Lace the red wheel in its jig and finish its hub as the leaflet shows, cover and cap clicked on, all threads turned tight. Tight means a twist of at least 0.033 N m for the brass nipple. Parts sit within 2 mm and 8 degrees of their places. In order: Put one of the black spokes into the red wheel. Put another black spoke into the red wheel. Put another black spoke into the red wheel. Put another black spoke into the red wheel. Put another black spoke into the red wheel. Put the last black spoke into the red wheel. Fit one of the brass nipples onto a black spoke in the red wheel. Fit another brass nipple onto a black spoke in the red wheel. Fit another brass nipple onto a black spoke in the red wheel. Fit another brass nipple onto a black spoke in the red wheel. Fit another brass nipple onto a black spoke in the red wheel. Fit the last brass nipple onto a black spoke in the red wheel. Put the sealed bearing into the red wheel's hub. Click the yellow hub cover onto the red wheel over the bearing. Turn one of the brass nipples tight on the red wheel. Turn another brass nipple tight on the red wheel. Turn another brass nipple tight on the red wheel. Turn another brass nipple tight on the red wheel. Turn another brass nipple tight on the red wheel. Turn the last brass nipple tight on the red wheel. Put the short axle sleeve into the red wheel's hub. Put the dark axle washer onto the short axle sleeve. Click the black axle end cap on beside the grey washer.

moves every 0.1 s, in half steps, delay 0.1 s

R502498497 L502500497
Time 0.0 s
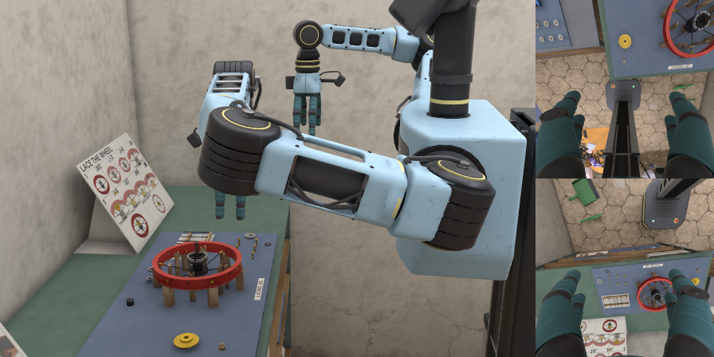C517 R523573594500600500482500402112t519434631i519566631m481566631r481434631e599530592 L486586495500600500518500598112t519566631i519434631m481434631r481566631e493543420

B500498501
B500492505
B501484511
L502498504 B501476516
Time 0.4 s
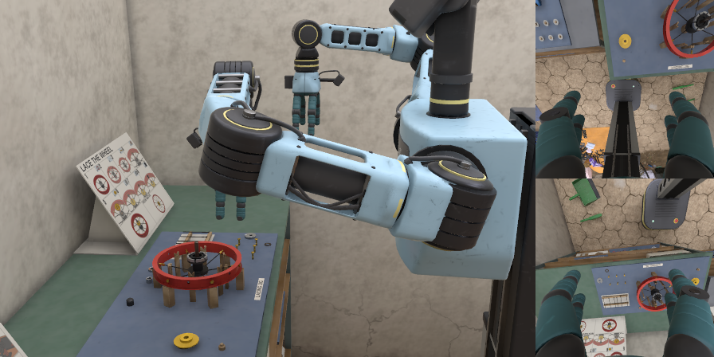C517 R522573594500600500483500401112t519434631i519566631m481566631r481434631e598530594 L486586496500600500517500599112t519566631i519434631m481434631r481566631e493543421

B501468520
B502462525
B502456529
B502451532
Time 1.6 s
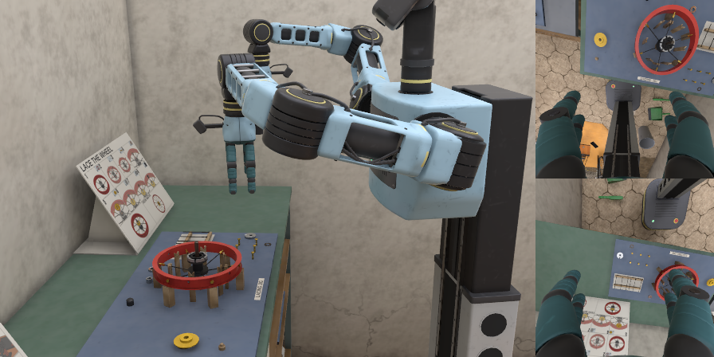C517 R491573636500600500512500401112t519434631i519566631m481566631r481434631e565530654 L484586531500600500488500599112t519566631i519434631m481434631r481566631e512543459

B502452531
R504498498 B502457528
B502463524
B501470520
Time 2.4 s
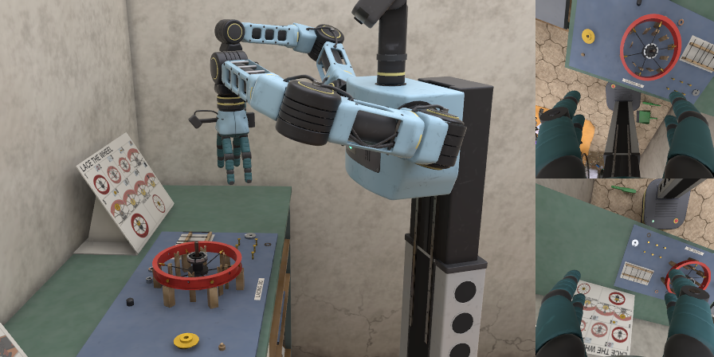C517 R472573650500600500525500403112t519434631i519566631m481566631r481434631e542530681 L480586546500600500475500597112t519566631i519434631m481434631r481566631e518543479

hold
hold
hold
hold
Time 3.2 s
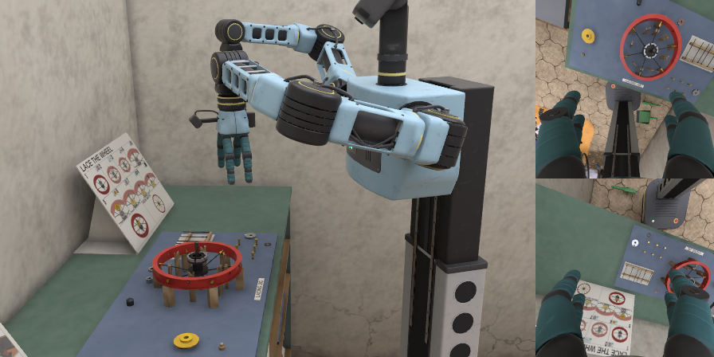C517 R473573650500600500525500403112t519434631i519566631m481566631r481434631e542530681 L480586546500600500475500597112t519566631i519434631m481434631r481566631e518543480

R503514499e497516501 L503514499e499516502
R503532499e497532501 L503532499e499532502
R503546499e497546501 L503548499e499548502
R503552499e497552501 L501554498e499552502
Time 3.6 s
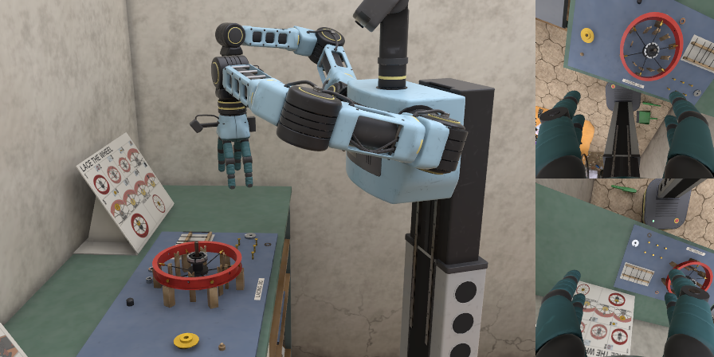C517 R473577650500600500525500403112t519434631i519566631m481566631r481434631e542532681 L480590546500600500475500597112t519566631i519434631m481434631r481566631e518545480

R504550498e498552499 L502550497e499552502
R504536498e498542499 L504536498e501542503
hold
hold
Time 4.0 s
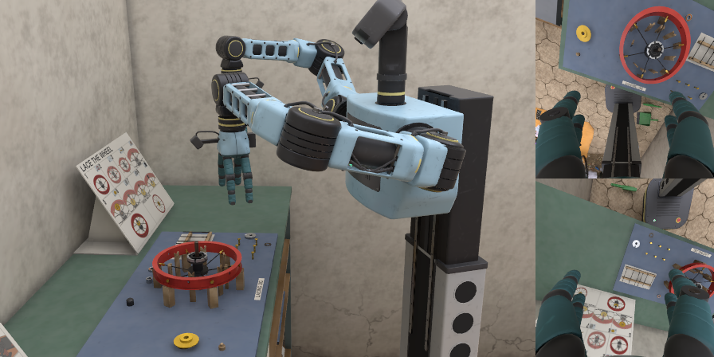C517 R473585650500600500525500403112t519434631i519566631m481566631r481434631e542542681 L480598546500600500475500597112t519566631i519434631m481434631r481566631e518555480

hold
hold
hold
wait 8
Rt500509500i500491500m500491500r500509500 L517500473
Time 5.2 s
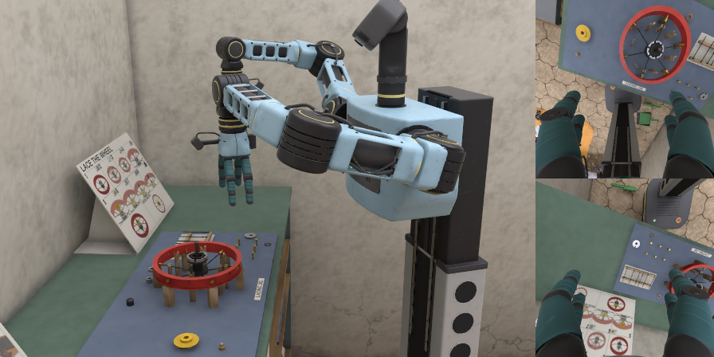C517 R473585650500600500525500403112t519434631i519566631m481566631r481434631e542542681 L480598546500600500475500597112t519566631i519434631m481434631r481566631e518555480

Rt500512500i500488500m500488500r500512500 L530498444
Rt500511500i500489500m500489500r500511500 L550498408
Rt500511499i500490499m500490499r500510499 L563496384
Rt500511500i500489500m500489500r500511500 L571496367
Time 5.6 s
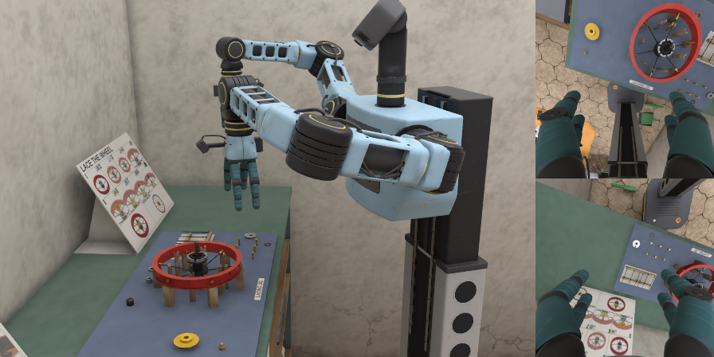C517 R473585650500600500525499403090t519448631i519553631m481553631r481447631e542542681 L487598533499600500475500597112t519566631i519434631m481434631r481566631e525556467

Rt500511500i500489500m500489500r500511500 L573496364
R503500499t500512500i500488500m500488500r500512500 L575498363
Rt500512500i500489500m500489500r500511500 L575498363
Rt500512500i500489500m500489500r500511500 L575498363
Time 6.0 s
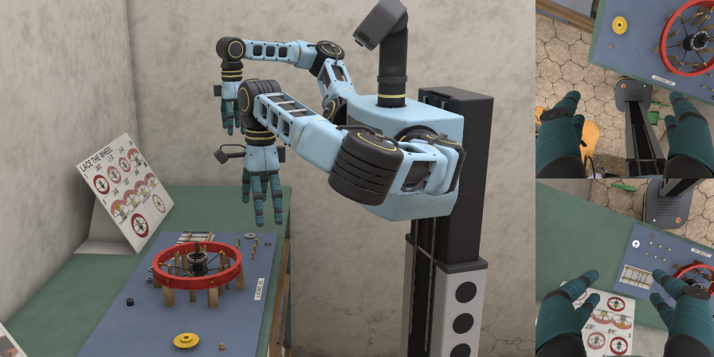C517 R473585650500600500525499403066t519460631i519542631m481542631r481458631e542542681 L497597513499600501475499597112t519566631i519434631m481434631r481566631e538559453

Rt500512500i500488500m500488500r500512500 L575498363e636522436
Rt500512500i500488500m500488500r500512500 L577496362
Rt500512500i500488500m500488500r500512500 L575496363
Rt500513500i500487500m500487500r500513500 L573496367
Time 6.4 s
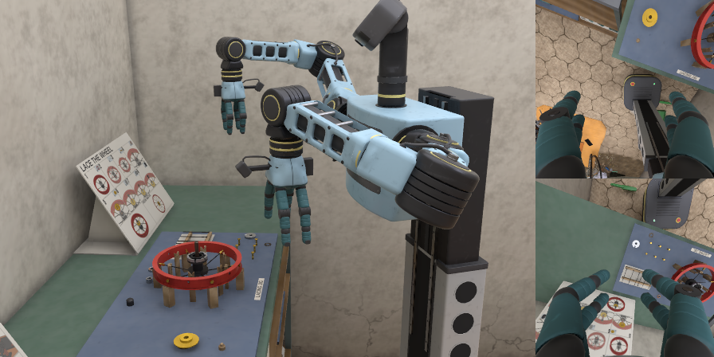C517 R473585650500600500525499403035t519477631i519527632m481527632r481473632e542542681 L511597486499600501475499597112t519566631i519434631m481434631r481566631e567565439

Rt500511500i500487500m500487500r500513500 L568498375
Rt500506500i500489500m500489500r500511500 L557498397
Rt500503500i500494500m500494500r500506500 L543498423
Rt500503499i500496499m500496499r500504499 L526498455
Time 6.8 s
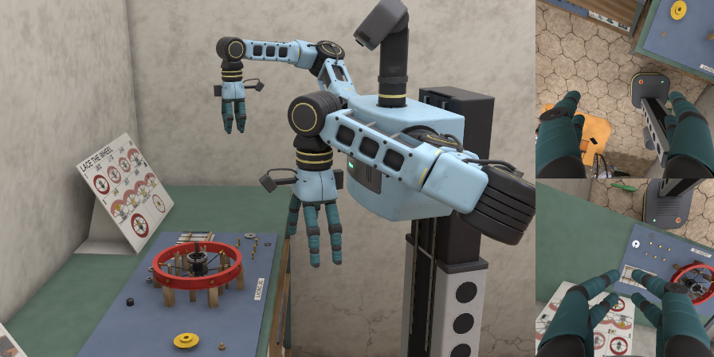C517 R473585650500600500525500403012t519487631i519515632m481515632r481485632e542542681 L521596467499600501475499597112t519566631i519434631m481434631r481566631e586570438

Rt500501500
hold
Ri500499500m500499500r500501500 L503500499
hold
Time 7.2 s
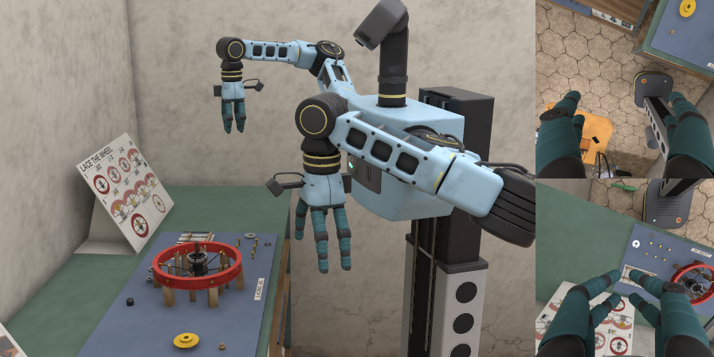C517 R473585650500600500525500403009t519488631i519513631m481513631r481487631e542542681 L522596465500600500475500597112t519566631i519434631m481434631r481566631e588570438

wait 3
R504498500 L503498499
hold
L504498500
hold
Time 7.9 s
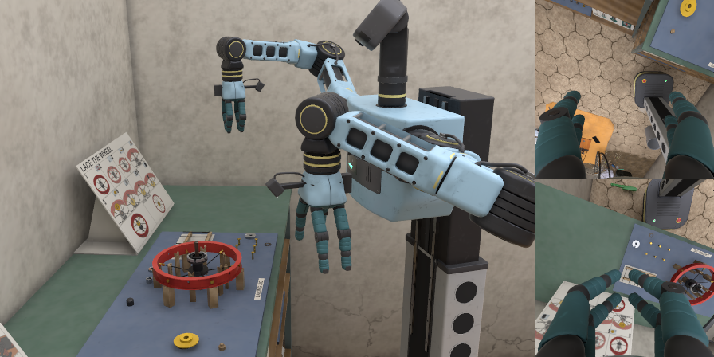C517 R473585650500600500525500403009t519488631i519513631m481513631r481487631e542542681 L522596465500600500475500597112t519566631i519434631m481434631r481566631e588570438

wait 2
R502500501
R501502503
R493512507502504504500
R481526512502508508500e495518508
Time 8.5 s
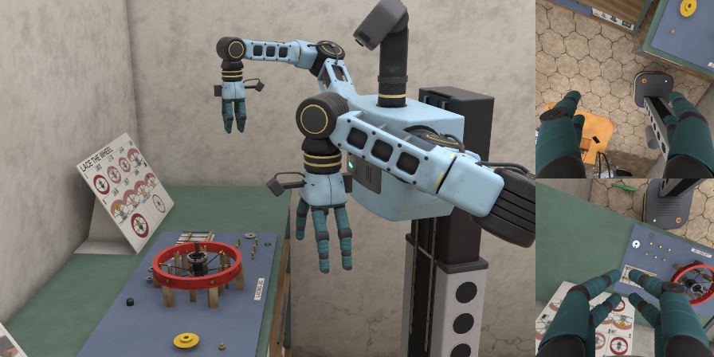C517 R473585650500600500525500403009t519488631i519513631m481513631r481487631e542542681 L522596465500600500475500597112t519566631i519434631m481434631r481566631e588570438

R469542516505512515500e490530513
R455554519506514520500e488540516
R445566520507518526500e485544517
R432574514508520533500e479554518
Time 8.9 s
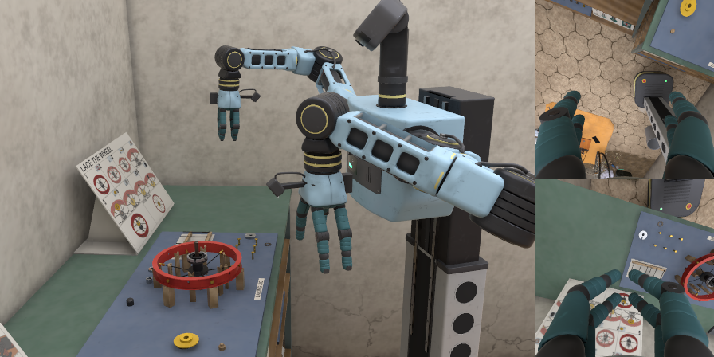C517 R465594654490599504516505401009t519488631i519513631m481513631r481487631e540548683 L522596465500600500475500597112t519566631i519434631m481434631r481566631e588570438

R422578504507520542500e478560517
R411578487506516551500e470570514
R403572463502510558500e465574511
R398564430495502565500e459576505
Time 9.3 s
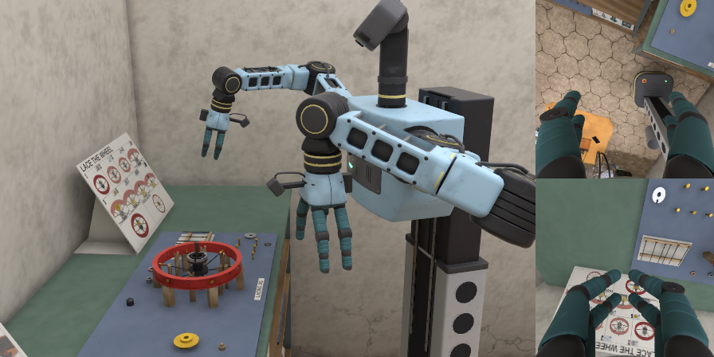C517 R452606654470595509505511401009t519488631i519513631m481513631r481487631e536556686 L522596465500600500475500597112t519566631i519434631m481434631r481566631e588570438

R399550390486492571500e453576499
R409530347477480575500
R425502303468466579500
R449470268461450582500e436572474
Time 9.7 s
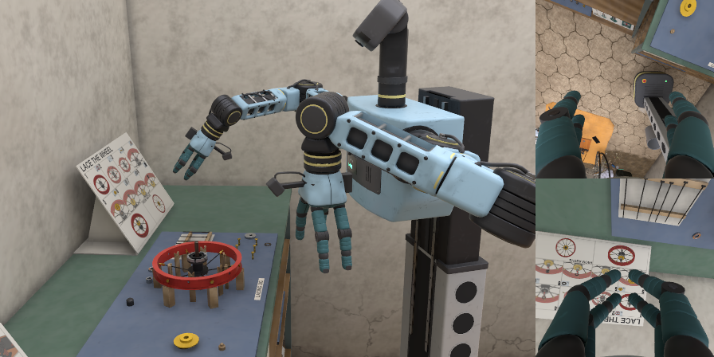C517 R433614635435576500506505400009t519488631i519513631m481513631r481487631e528570686 L522596465500600500475500597112t519566631i519434631m481434631r481566631e588570438

R474432251459432585500e436558467
R491392261470416594500e441540466
R499364301493404606500e452524470
R498362360526402617500e466510479
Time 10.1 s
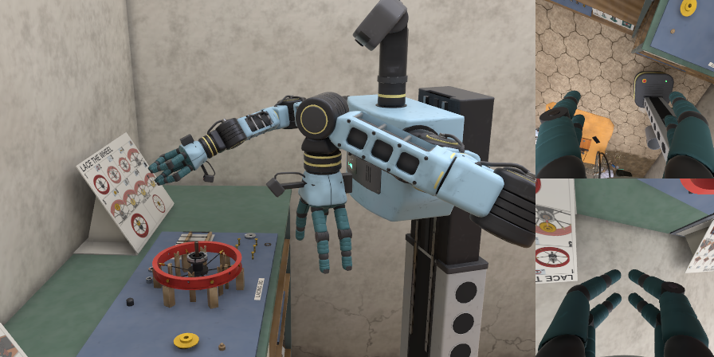C517 R426601594415532458544499410009t519488631i519513631m481513631r481487631e517581681 L522596465500600500475500597112t519566631i519434631m481434631r481566631e588570438

R500390413560406624500e475498484
R504442455586414619500e480492487
R512502484604418609500e480490487
R524562499617422589500
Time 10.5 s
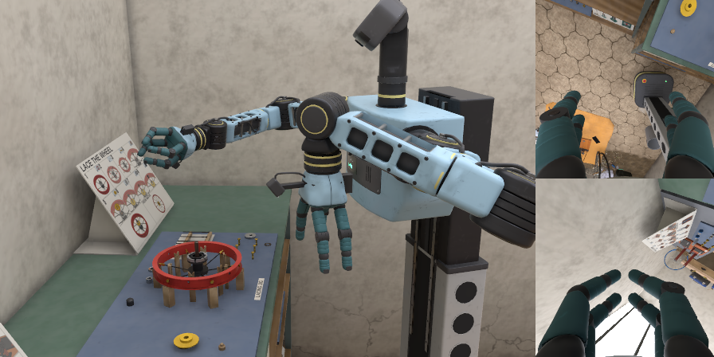C517 R427584577444503417558572463009t519488631i519513631m481512631r481487631e511581677 L522596465500600500475500597112t519566631i519434631m481434631r481566631e588570438

R544606501620422568500
R564634502622426545500
R574640513621434528500e465472476
R567630532619446520500e464464475
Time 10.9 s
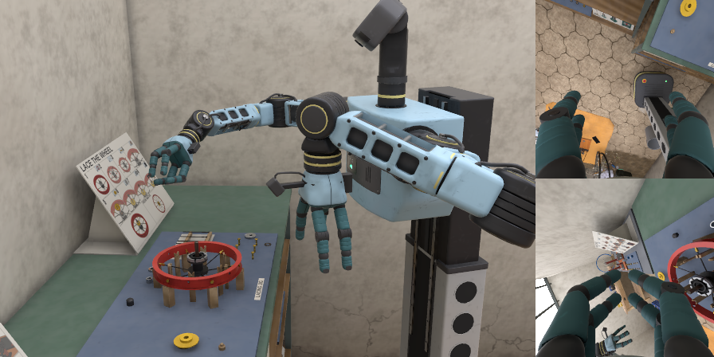C517 R437605576475551418529585543009t519488631i519512631m481512631r481487631e507578675 L522596465500600500475500597112t519566631i519434631m481434631r481566631e588570438

R547608557615462520500e469464474
R521580579609476521500e470464472
R501550590598486523500e475462475
R485524592587494526500e479466477
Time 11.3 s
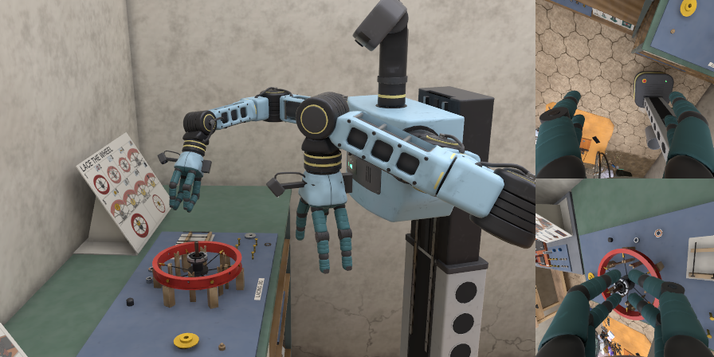C517 R442622589478589459509543590009t519488631i519512631m481512631r481487631e502572671 L522596465500600500475500597112t519566631i519434631m481434631r481566631e588570438

R479506583574500525500e482468479
R479492572559504523500e488474485
R481486557545506519500
R487486539531504515500
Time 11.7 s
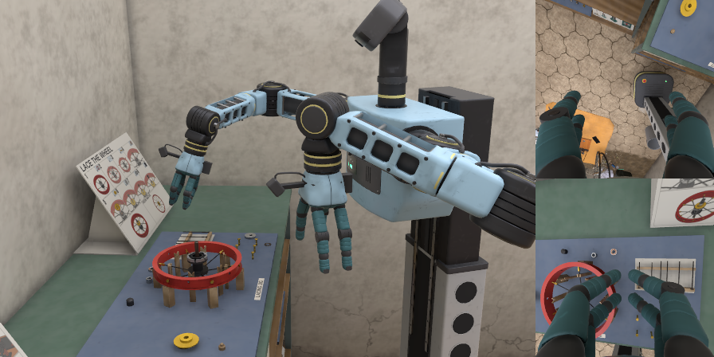C517 R439623601467594492505511599009t519488631i519512631m481512631r481487631e501568669 L522596465500600500475500597112t519566631i519434631m481434631r481566631e588570438

R493492522518502509500
hold
hold
R502498501
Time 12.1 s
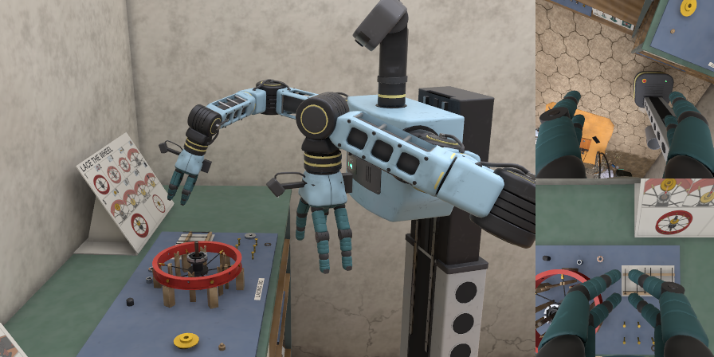C517 R437622605463593502506500600009t519488631i519512631m481512631r481487631e500567668 L522596465500600500475500597112t519566631i519434631m481434631r481566631e588570438

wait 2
R502526501
R502556501
R502584501500502500500
R502596501
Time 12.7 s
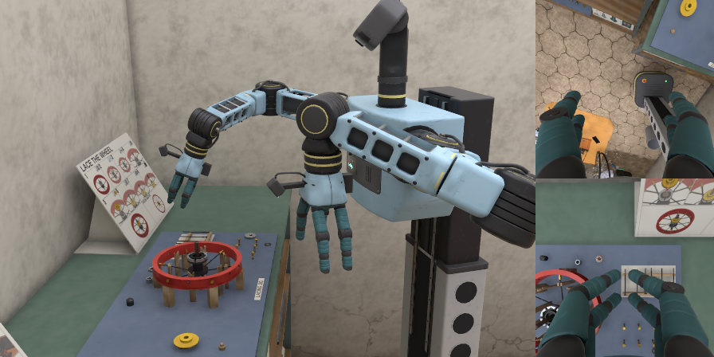C517 R437625605463593502506500600009t519488631i519512631m481512631r481487631e500568668 L522596465500600500475500597112t519566631i519434631m481434631r481566631e588570438

R503602502
R503602502e488526485
R503590502e488520485
R503572502
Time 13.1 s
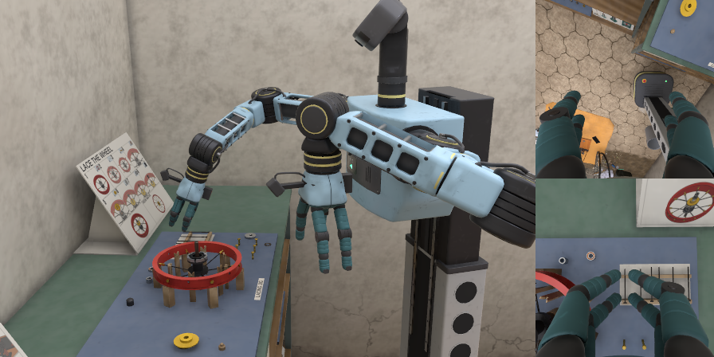C517 R437645605463593503507500600009t519488631i519512631m481512631r481487631e497574666 L522596465500600500475500597112t519566631i519434631m481434631r481566631e588570438

R504554500
R503540502500500500500
R502526501
hold
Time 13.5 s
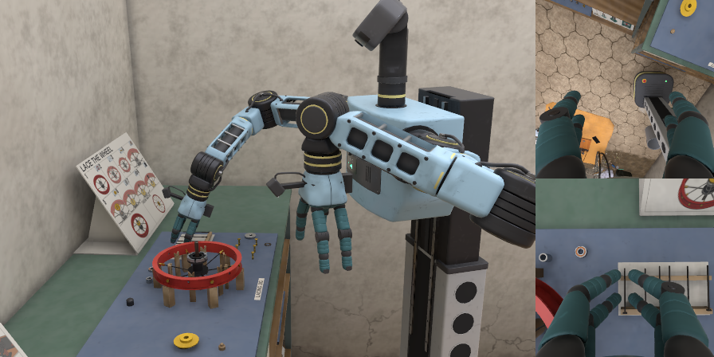C517 R437654605463593503507500600009t519488631i519512631m481512631r481487631e496576665 L522596465500600500475500597112t519566631i519434631m481434631r481566631e588570438

hold
hold
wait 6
R502506501
R502516501
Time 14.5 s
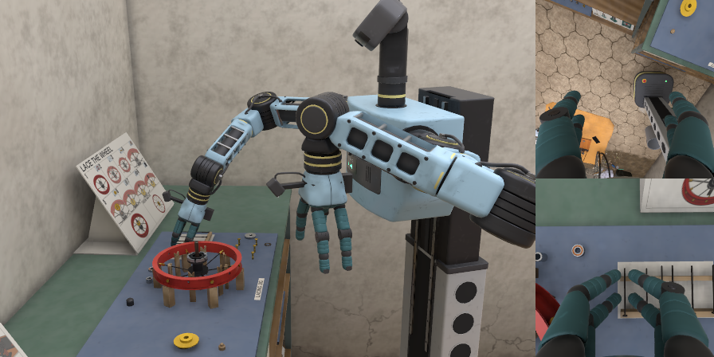C517 R437655605463593503507500600009t519488631i519512631m481512631r481487631e496576664 L522596465500600500475500597112t519566631i519434631m481434631r481566631e588570438

R502522501
R502522501
R502516501499500502500
R502512501
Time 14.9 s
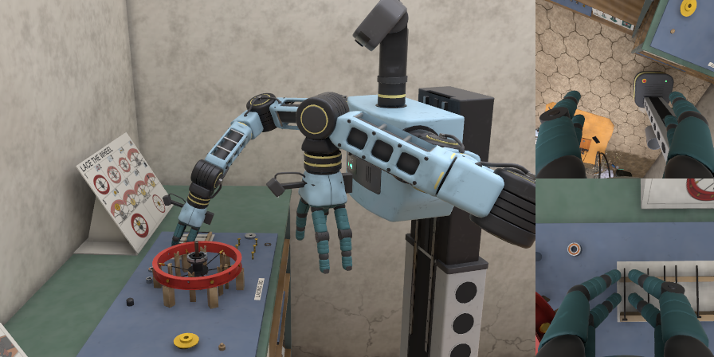C517 R437659605463593503507500600009t519488631i519512631m481512631r481487631e495578663 L522596465500600500475500597112t519566631i519434631m481434631r481566631e588570438

hold
hold
hold
Rt500506500i500495500m500495500r500505500
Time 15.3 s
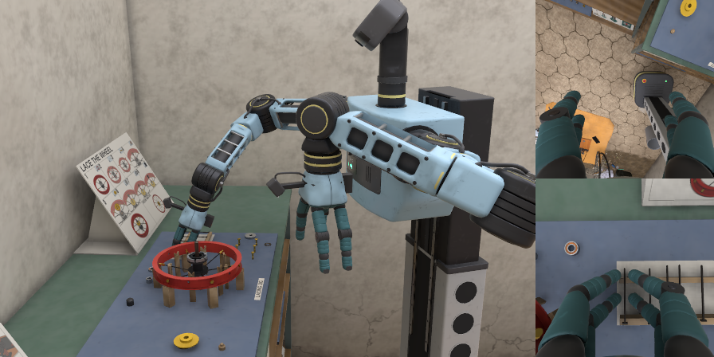C517 R437660605462593503508500600009t519488631i519512631m481512631r481487631e495578663 L522596465500600500475500597112t519566631i519434631m481434631r481566631e588570438

hold
Rt500506500i500495500m500495500r500505500
Rt500504500i500495500m500495500r500505500
Rt500502499i500497499m500497499r500503499
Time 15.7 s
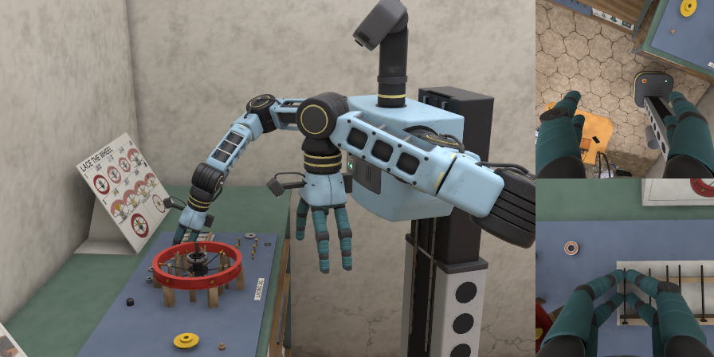C517 R437660605462593503508500600000t519494632i519508631m481508631r481492631e495578663 L522596465500600500475500597112t519566631i519434631m481434631r481566631e588570438

Rr500503498
Rt500502498
R502496501t500502499
R502494501
R502488501
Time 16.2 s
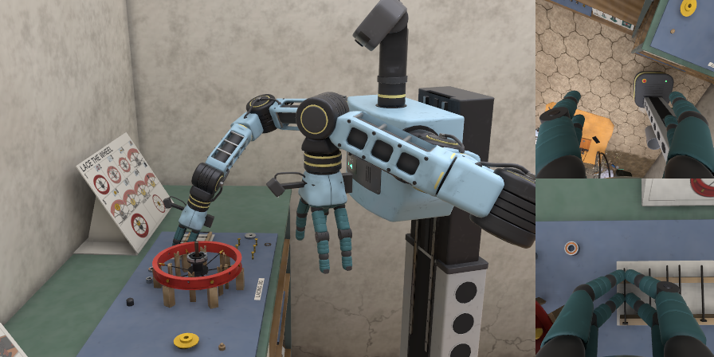C517 R437660605462593503508500600000t519494631i519508631m481508631r481492631e495578663 L522596465500600500475500597112t519566631i519434631m481434631r481566631e588570438

R502484501
R502486501
hold
hold
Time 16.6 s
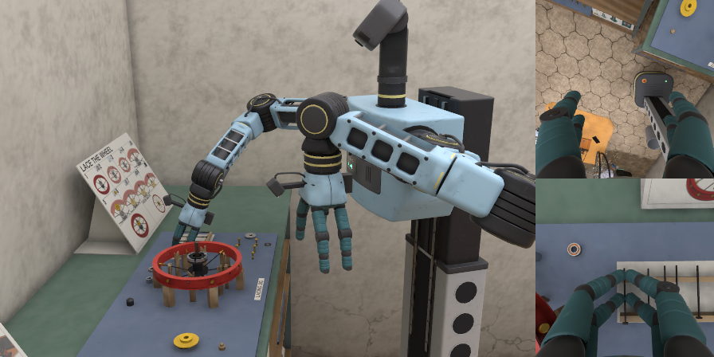C517 R437658605462593503508500600000t519494631i519508631m481508631r481492631e496577664 L522596465500600500475500597112t519566631i519434631m481434631r481566631e588570438

hold
R502466501
R502432501
R503392499
